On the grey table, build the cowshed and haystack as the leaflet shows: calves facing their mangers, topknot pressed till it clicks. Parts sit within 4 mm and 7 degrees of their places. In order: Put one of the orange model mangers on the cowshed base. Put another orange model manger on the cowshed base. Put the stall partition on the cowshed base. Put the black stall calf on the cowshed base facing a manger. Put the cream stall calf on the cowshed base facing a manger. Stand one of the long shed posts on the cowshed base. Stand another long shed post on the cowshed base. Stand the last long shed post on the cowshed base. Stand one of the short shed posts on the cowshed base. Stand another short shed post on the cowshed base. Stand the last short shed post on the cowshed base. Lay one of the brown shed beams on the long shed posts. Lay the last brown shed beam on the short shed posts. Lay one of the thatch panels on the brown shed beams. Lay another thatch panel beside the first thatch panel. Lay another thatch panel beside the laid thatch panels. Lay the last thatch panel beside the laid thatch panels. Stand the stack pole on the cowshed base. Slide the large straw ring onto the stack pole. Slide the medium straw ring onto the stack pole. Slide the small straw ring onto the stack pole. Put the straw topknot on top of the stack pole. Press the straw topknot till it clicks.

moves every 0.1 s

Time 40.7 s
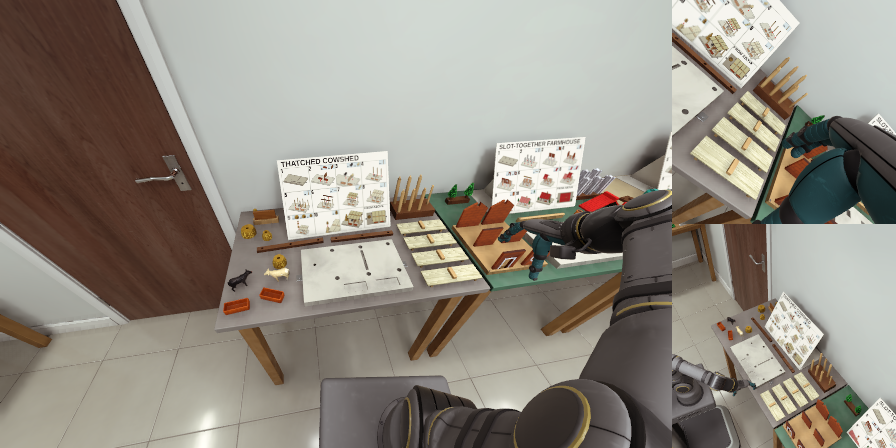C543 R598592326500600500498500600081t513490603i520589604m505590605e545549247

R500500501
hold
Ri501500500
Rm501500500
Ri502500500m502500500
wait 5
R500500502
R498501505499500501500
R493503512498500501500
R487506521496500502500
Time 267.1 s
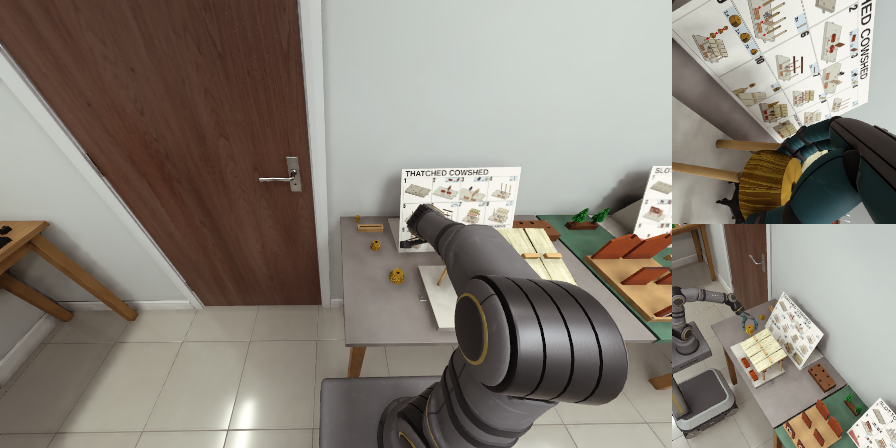C543 R581622354549583474548499588051t513507605i521571606m506570605e539549272

R502506501501500501500
R502506500501500501500
R501506500
R501506500501500501500
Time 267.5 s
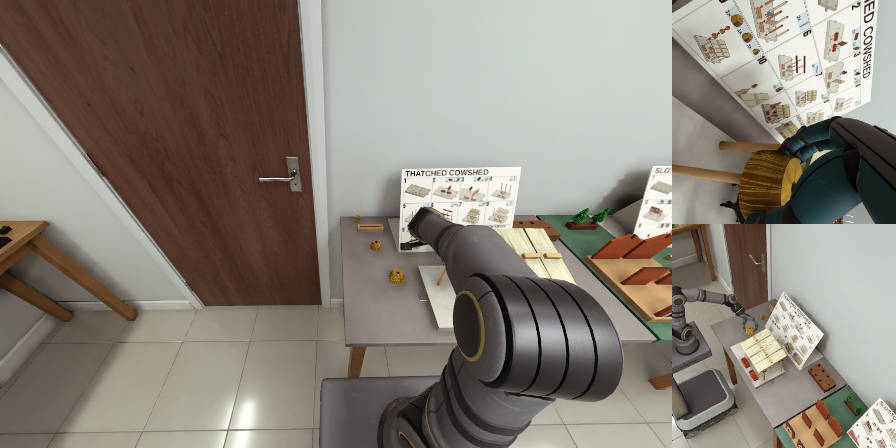C543 R581625354548584475548499587051t513507605i521571606m506570605e539549272

R501506501
R501506501501500501500
R501506501
R501506500
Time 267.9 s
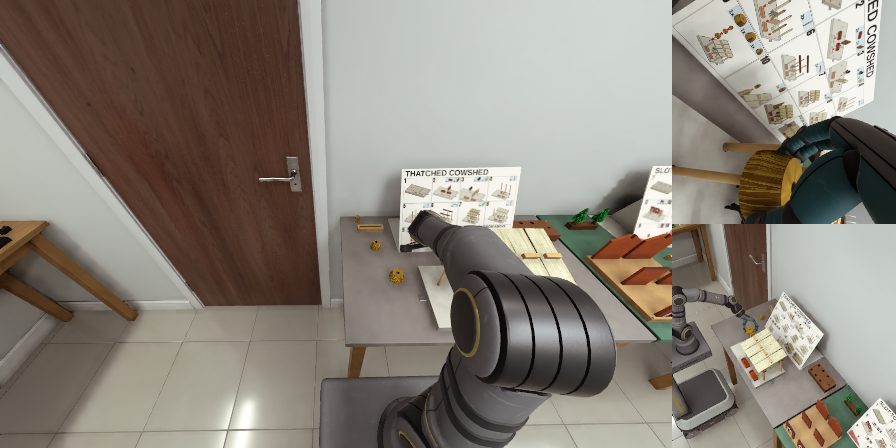C543 R581627354547585475548498587051t513507605i521571606m506570605e539549273

R501506500
R500506500
R500507501
R500500500
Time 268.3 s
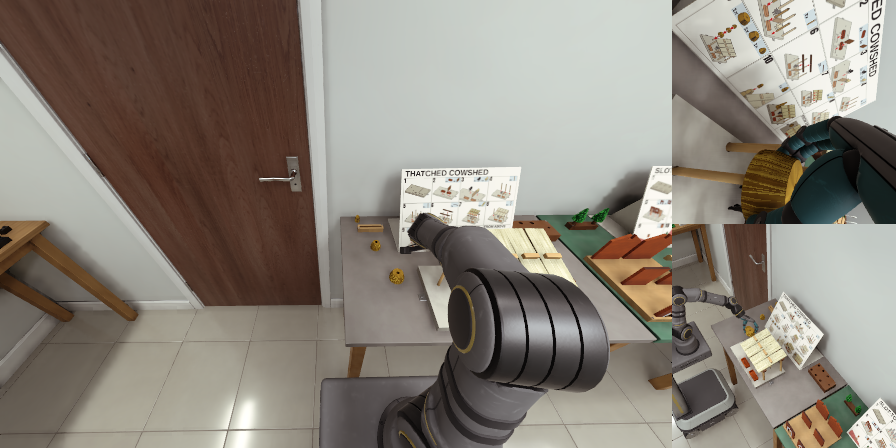C543 R581628354547585476548498587051t512507605i521571606m506570605e538549274

hold
hold
R501498501
hold
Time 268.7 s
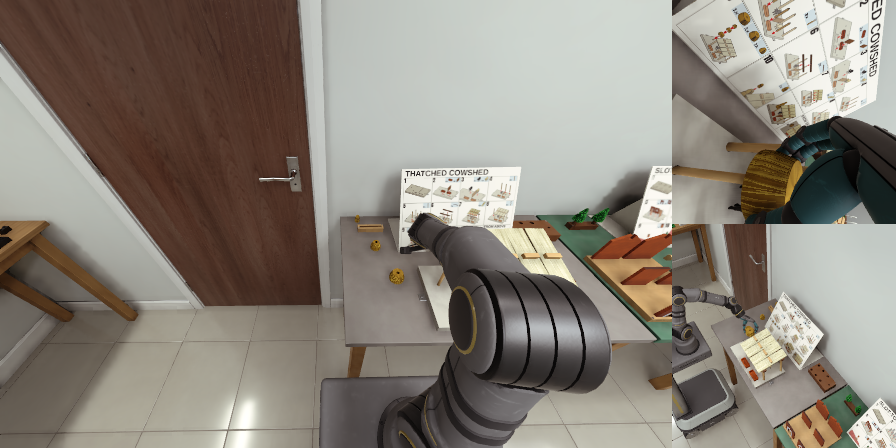C543 R581628354547585476548498587051t512506605i521571606m506570605e538549273

Ri498492499
hold
R500496500
R500491500
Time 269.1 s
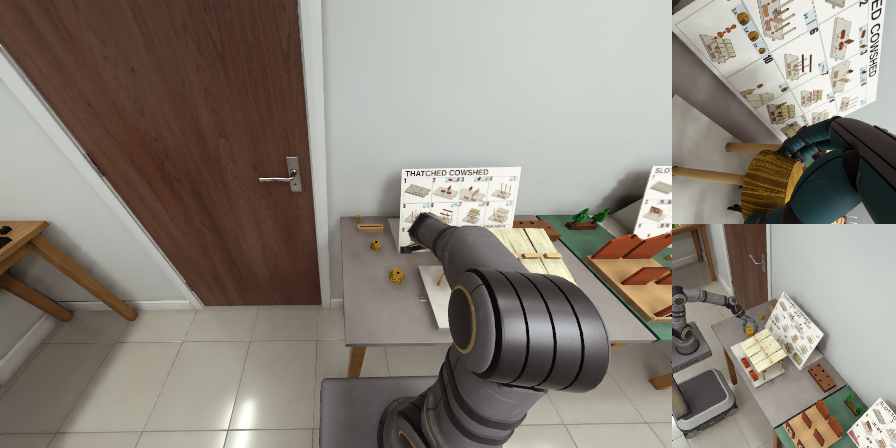C543 R582628354547585476548498587051t513506605i520570605m505570605e538549273

R500486500
R500484500
R501487501
R501492501
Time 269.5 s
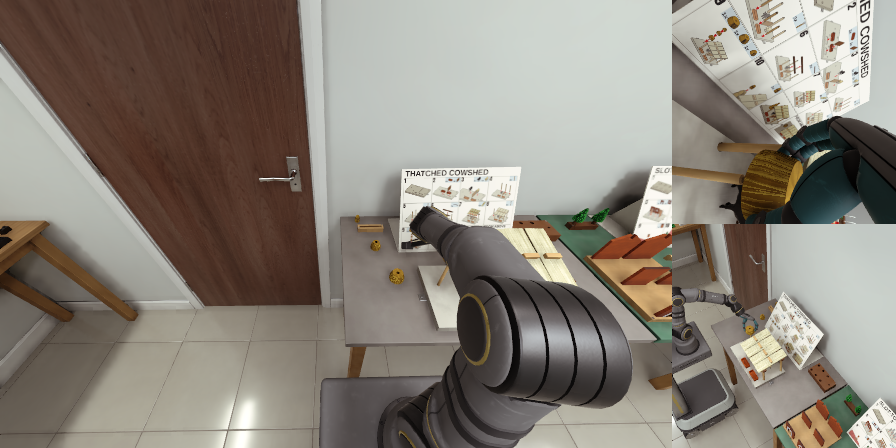C543 R581623354547585476548498588051t513506605i520570605m505570605e540549271

hold
R500499500
R500499500
hold
R500500501
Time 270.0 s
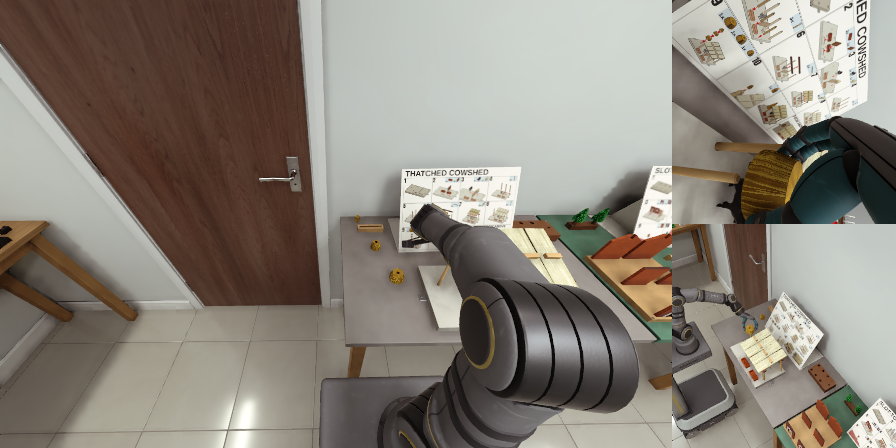C543 R581622354547585476548498587051t513506605i520570605m505570605e540549271

R500503501499500498500
R499505501498500497500
R498507501497500496500
R498507501497500496500
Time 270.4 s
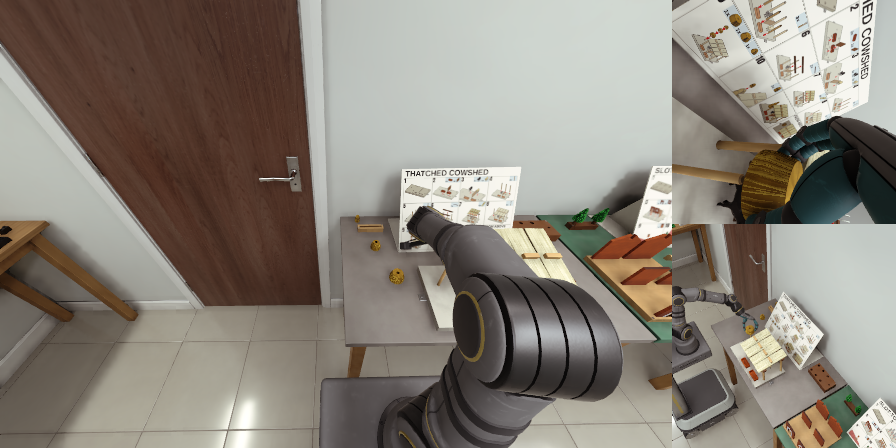C543 R581624354550583474548499588051t513506605i520570605m505570605e539549272

R499507501497500496500
R499507501497500496500
R499507501497500496500
R499507501497500496500
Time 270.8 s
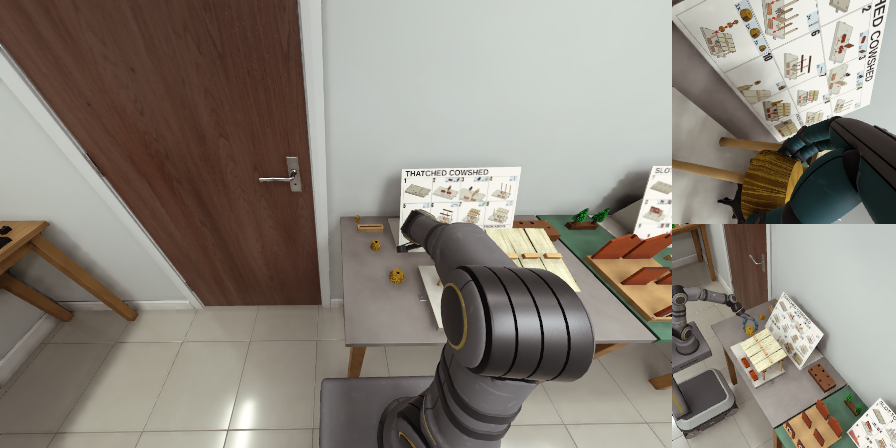C543 R581626354553579471548499588051t513506605i520570605m505570605e537549275

R499507500
R500506500
R500506500
R500506500
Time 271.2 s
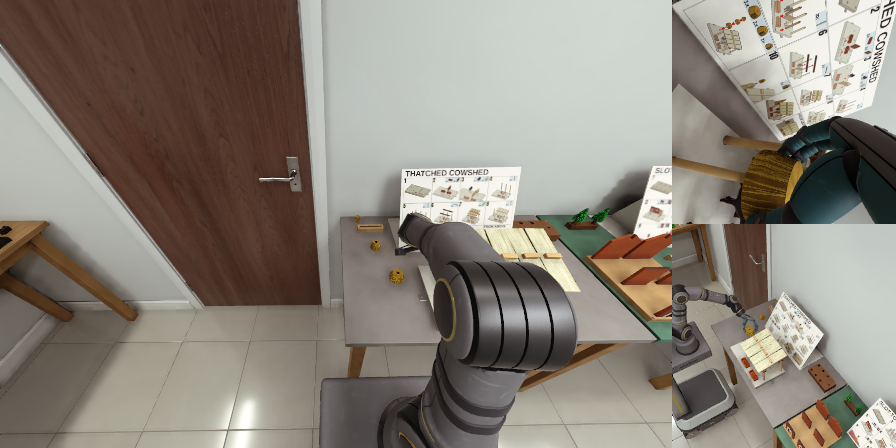C543 R580628354555578470548500588051t513506605i520570605m505570605e536550277

R501507500
R501506500
R501504501
hold
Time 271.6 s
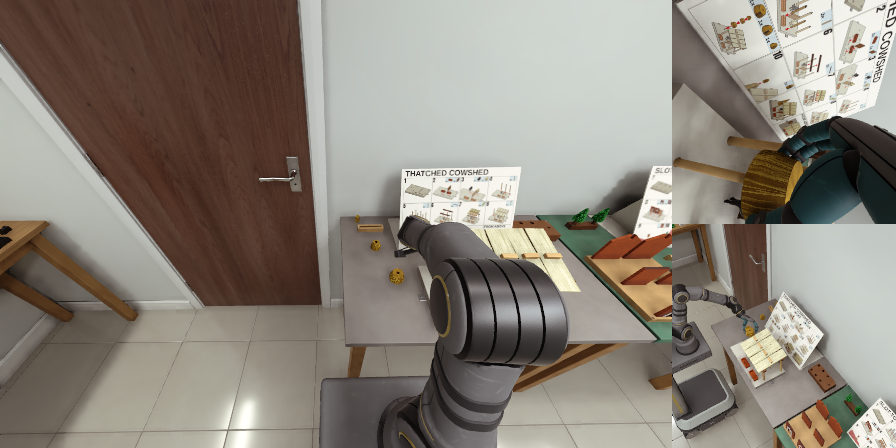C543 R581630354555578470548500588051t513506605i520570605m505570605e535550278

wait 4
R500500500
R500501500
hold
hold
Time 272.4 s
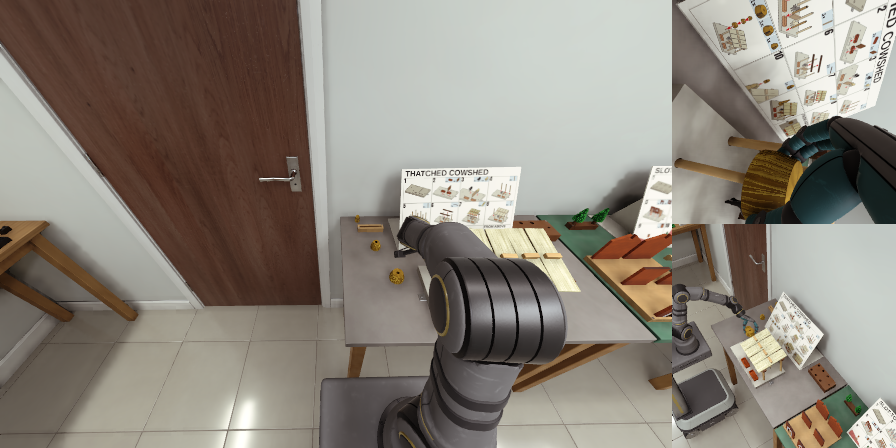C543 R580630354555578470548500588051t513506605i520570605m505570605e535550278

hold
R500507500
R500515500
R500525500
R501533501
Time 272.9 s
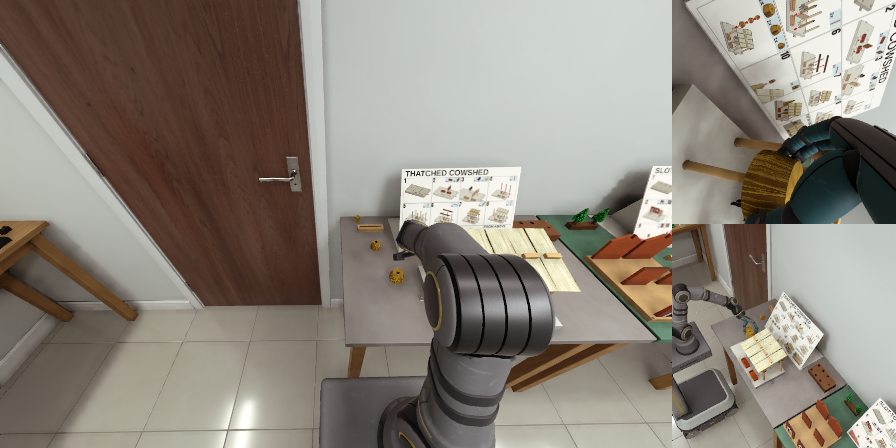C543 R580634354555578470548500588051t513506605i520570605m505570605e534551280

R501538501
R501540500
R500539500
R500538500
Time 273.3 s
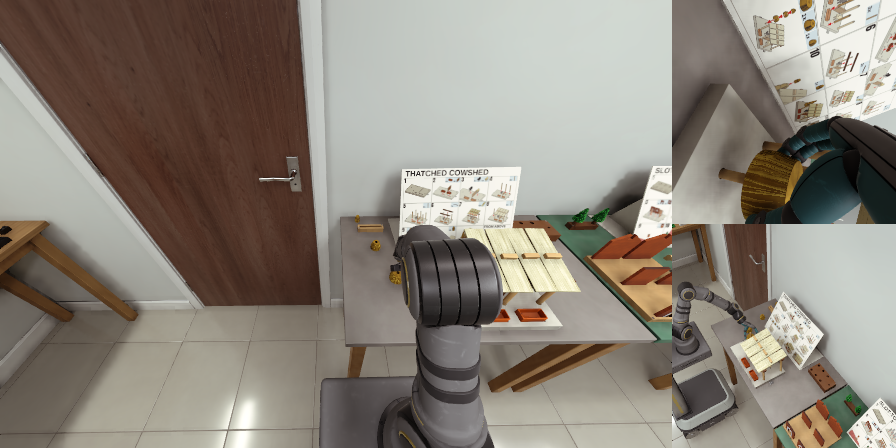C543 R581647354555578470549500587051t513506605i520570605m505570605e530555289

R500531500
R500522500
R500512500
hold
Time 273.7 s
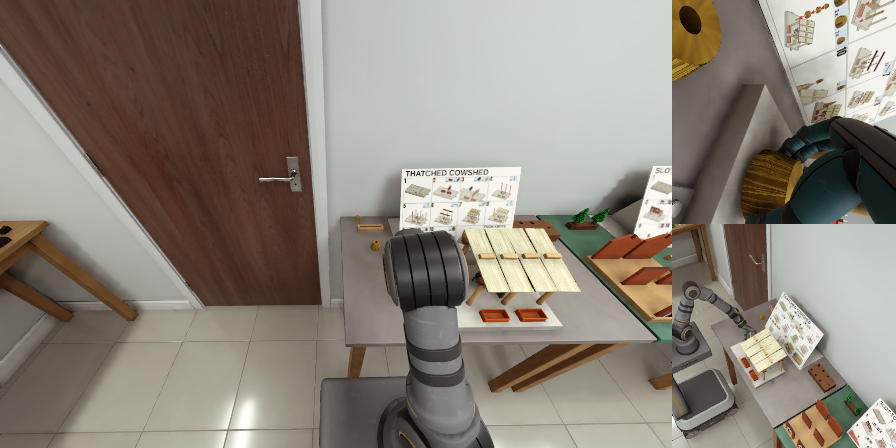C543 R580655354555578470548500588051t513506605i520570605m505570605e527558295

hold
R501500500
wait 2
Rt500507500i499496500m500497500
R500501500t501500500i500499500m500499500
Rt500499500i500501500m500501500
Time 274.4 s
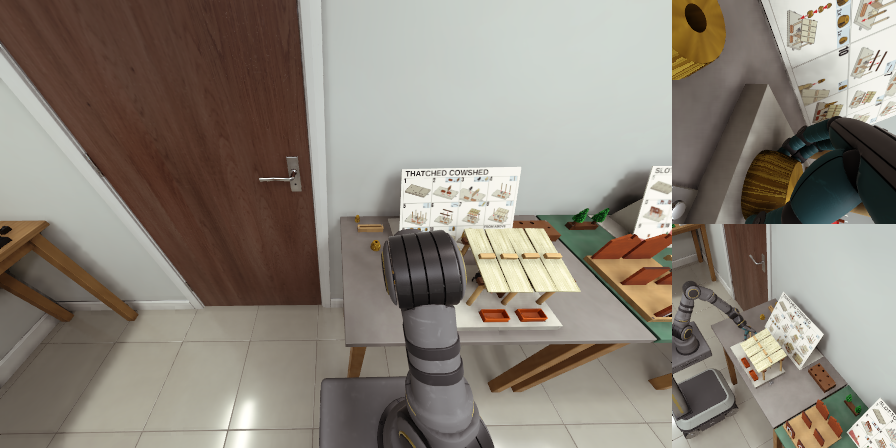C543 R580656354555578470548500588052t512505605i520571605m505570605e527559295

R500500500t500499500i500502500m500502500
R501499500t500498500i500503500m500503500
R501496500t500498500i500503500m500503500
R501490500t500494500i500507500m500508500
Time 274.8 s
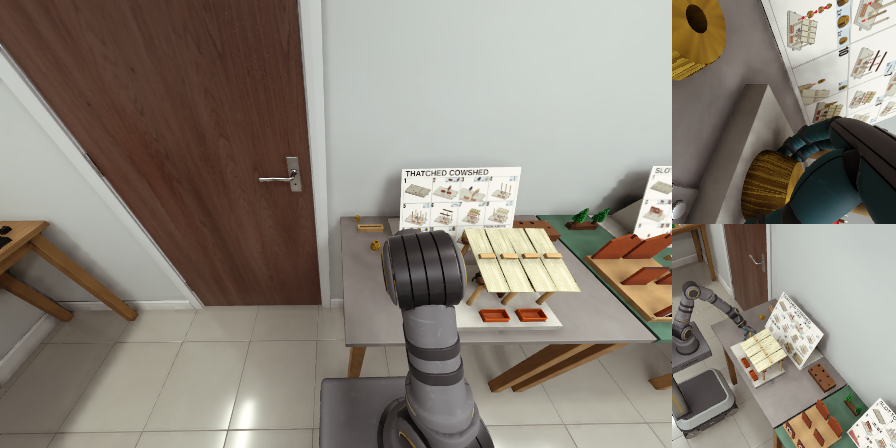C543 R580655354555578470548500588057t513503605i520573605m505573605e527559295

R500483501t500496500
R495470502500499501500m500505500
R486462505501497502500i500501500
R466467510501492505500
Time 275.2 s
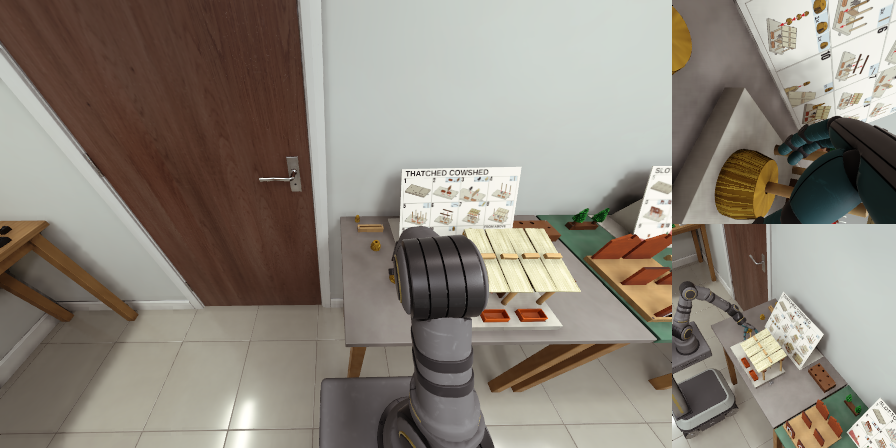C543 R579647355554579471547500588067t512499605i520579605m505579605e530555289

R447481516502487507500t500502500i500497500m500497500
R435497519503484509500i500499500m500499500
R434507520503483509500t500507501i500496501m500497500
R446510516503486507500t500503500i500498500m500498500
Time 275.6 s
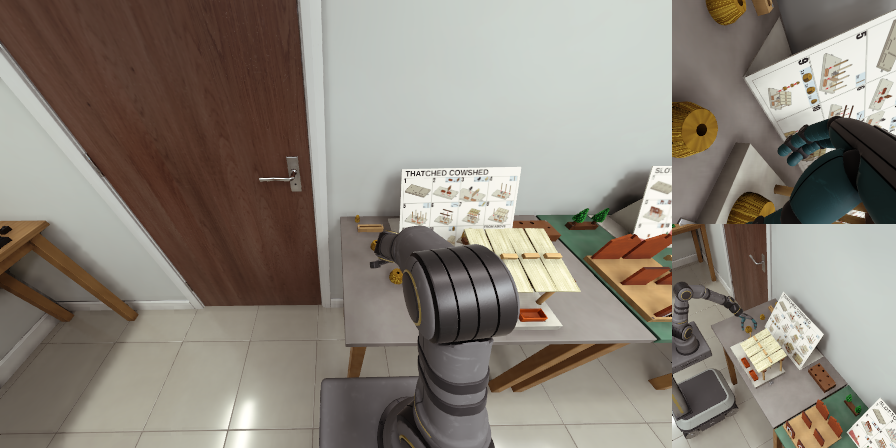C543 R560644360551584482533501594063t513501605i520577605m505577605e530552283

R461509512502490505500t500504500i500497500
R478505507501494503500t500499500i500500499
Rt500502500i500499500m500497500
R497501501500499501500t500499500i500501500m500499500
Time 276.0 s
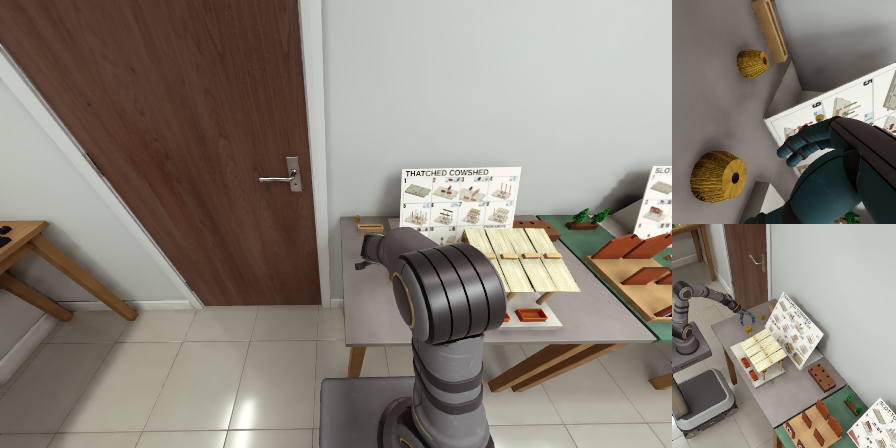C543 R550646364549586488524500597059t513504605i520575605m505575605e528553284

hold
hold
R501500500
R501504500
R501510501
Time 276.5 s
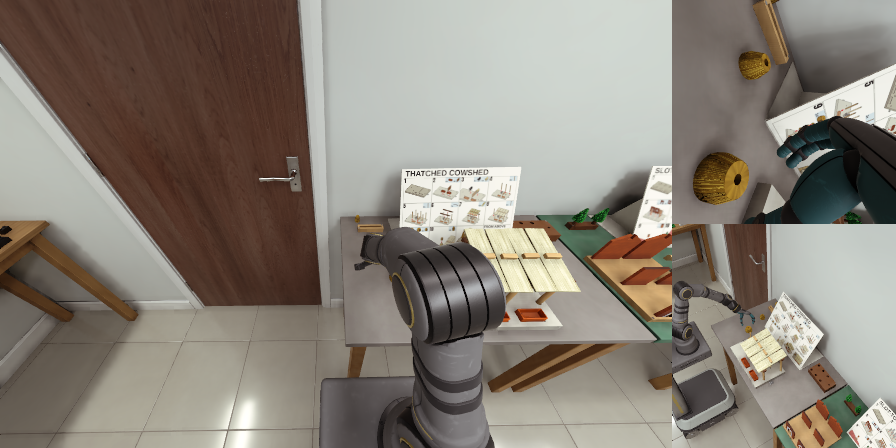C543 R550647364549586488524500597059t513504605i520575605m505575605e528553284

R501521501
R501532501
R502536501t500499500
R501533500t500504500i500498500m500497500
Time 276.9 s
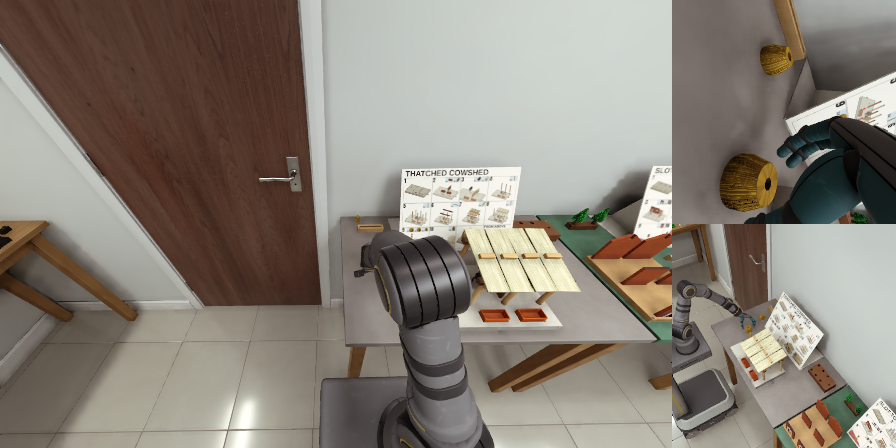C543 R550656364549586488524500597059t513504605i520575605m505575605e524556289

R501523500t500501500m500498500
R501513500t500503500i500495500m500495500
Rt500503500i500495500m500495500
Ri500495500m500495500
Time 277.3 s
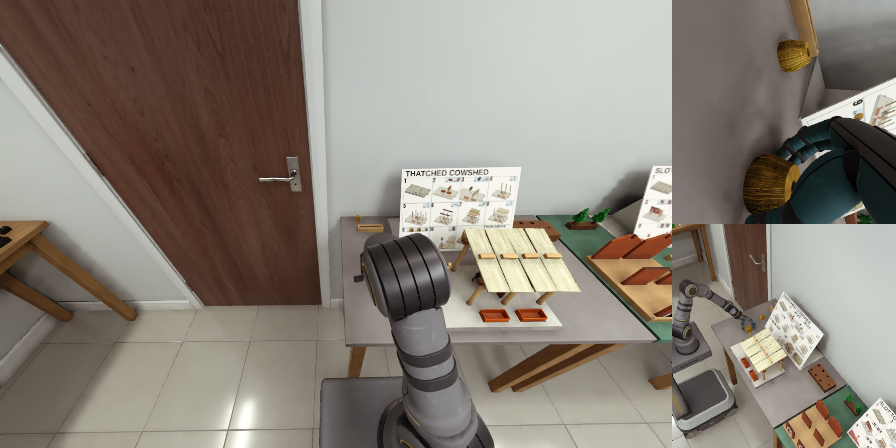C543 R550661364549586488524500597051t513507605i520571605m505569605e521559293

Rt500503500i500495500m500495500
Rt500503500i500495500m500495500
Rt500503500i500495500m500495500
Rt500498500i500495500m500495500
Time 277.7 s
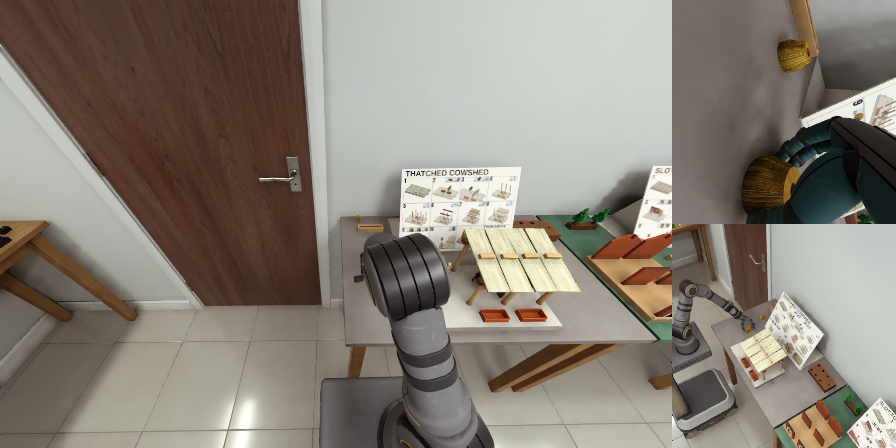C543 R550661364549586488524500597044t513508605i520566605m505565606e521559293

Rt500502500i500499500m500499500
Rt500509499i500498500m500497499
Rt501516498i500497499m500496498
Rt501515498i500495499m500495498
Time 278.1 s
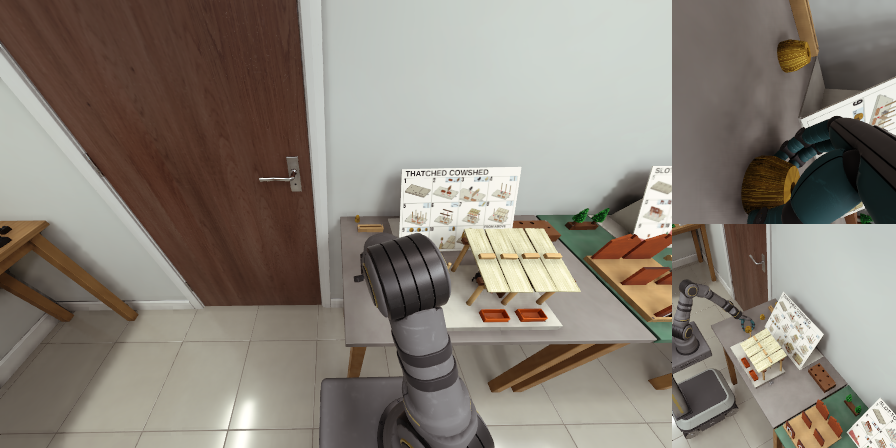C543 R550661364549586488524500597042t513510604i520566605m505564605e521559293

Rt501515498i499492499m500492498
Ri499491499m500491498
hold
hold
